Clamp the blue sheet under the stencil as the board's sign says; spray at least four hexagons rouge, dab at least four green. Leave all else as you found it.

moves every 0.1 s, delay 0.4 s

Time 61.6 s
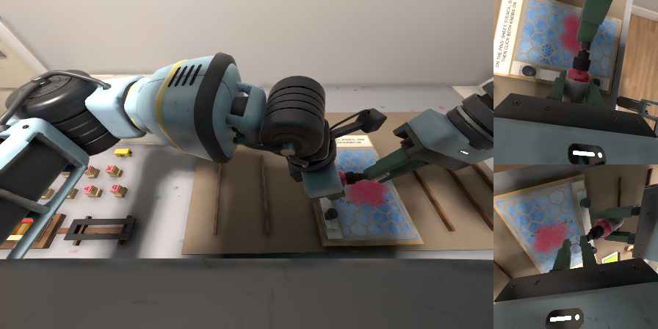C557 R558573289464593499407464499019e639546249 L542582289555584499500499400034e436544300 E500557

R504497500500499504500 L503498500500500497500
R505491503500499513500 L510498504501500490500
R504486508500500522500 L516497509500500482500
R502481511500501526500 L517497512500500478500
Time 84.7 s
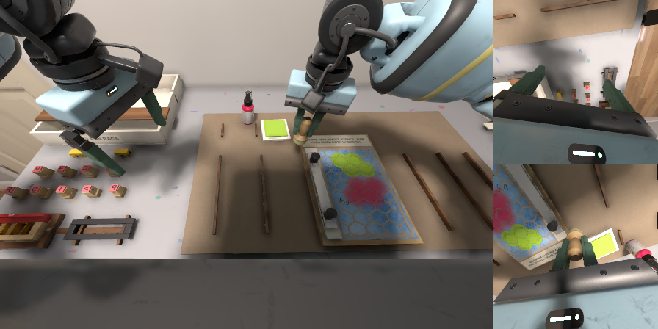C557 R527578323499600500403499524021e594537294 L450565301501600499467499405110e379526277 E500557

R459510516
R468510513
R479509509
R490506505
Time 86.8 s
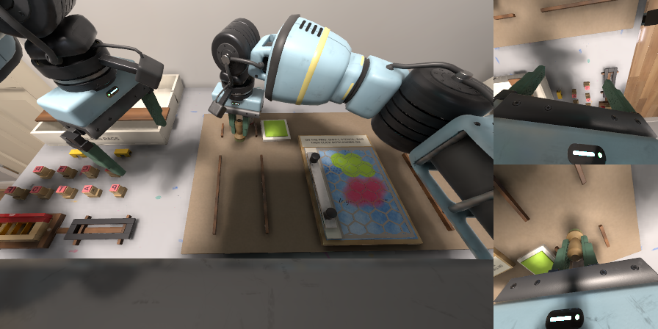C557 R495593337500600501403500524028e562543300 L450565301501600499467499405110e379526277 E500557

R501472500500500500517
R502462499
R510459496500500500529
R522463491
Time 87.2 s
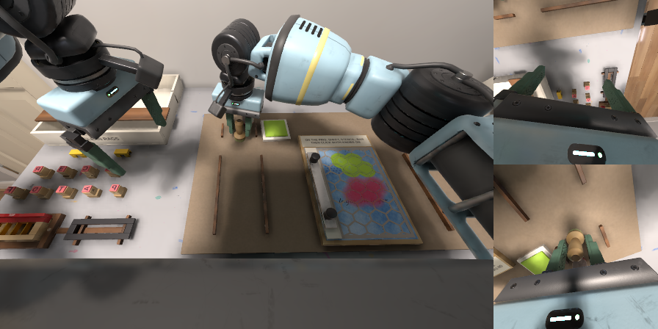C557 R495591337500600501403500524035e562542300 L450565301501600499467499405110e379526277 E500557

R532471487500500500533
R536476485e538481494
R532481487500500500517e535479492
R525486490
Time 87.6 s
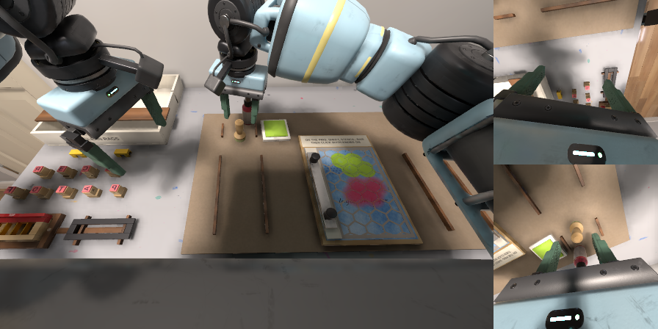C557 R498576335500600501403499524074e567533300 L450565301501600499467499405110e379526277 E500557

R515492493
R507498497
hold
hold
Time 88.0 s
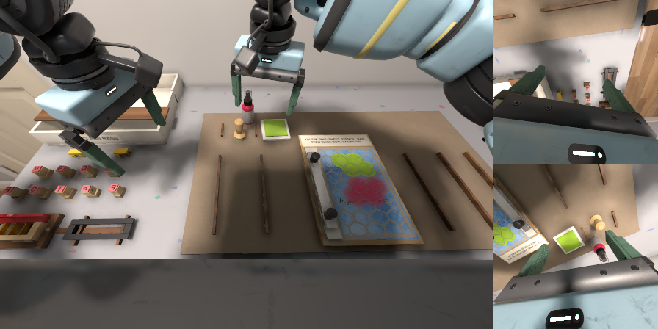C557 R512566330499600502403499524109e581526297 L450564301501600499467499405110e379526277 E500557

hold
hold
hold
hold
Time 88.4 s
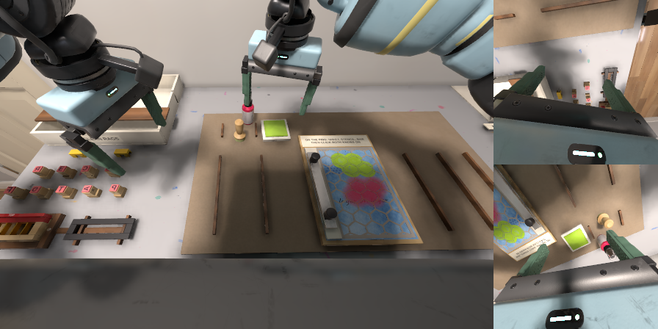C557 R515564328499600501403499524109e583526297 L450565301501600499467499405110e379526277 E500557

hold
hold
hold
hold
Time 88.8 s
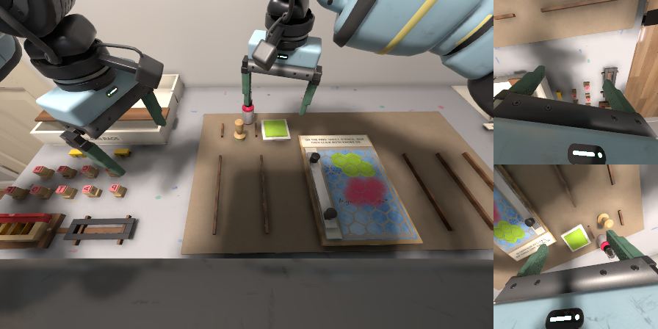C557 R514564328499600501403499524109e583526297 L450564301501600499467499405110e379526277 E500557

hold
hold
hold
hold
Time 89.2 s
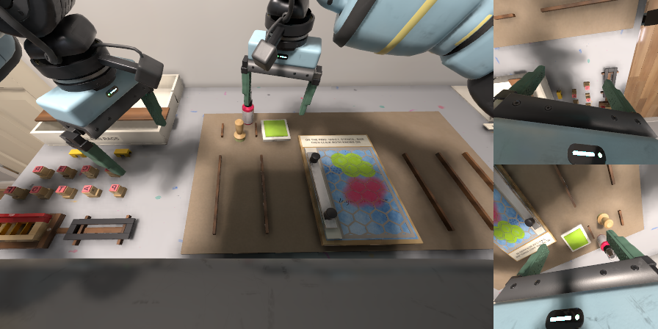C557 R514564328499600501403499524109e583526297 L450564301501600499467499405110e379526277 E500557

done
